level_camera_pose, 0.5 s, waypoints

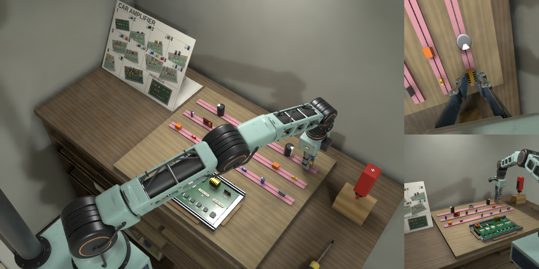R 361 1112 809, 9 99 12, 63 -15 76, 21. Base. Camera 1170, 0 77 64, 100 0 0
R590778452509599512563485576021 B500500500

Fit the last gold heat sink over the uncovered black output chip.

R586774450509599512563485576011
